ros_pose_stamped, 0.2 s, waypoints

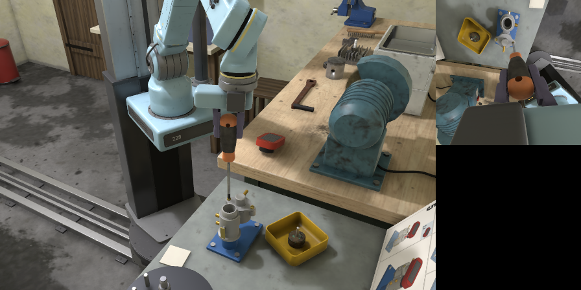R 634 -118 257, 6 -7 -100, -62 -79 1, 31. Base. Camera 1163 -471 652, -72 42 -56, 52 85 -2
pose: {position: {x: 0.6344, y: -0.1175, z: 0.2568}, orientation: {x: 0.944, y: -0.326, z: 0.041, w: 0.021}}
gripper: {position: 0.0310}
base: {forward: 0.0000, left: 0.0000, turn_left: 0.000}

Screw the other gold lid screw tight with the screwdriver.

pose: {position: {x: 0.6390, y: -0.1240, z: 0.2528}, orientation: {x: 0.842, y: -0.537, z: 0.031, w: 0.030}}
gripper: {position: 0.0003}
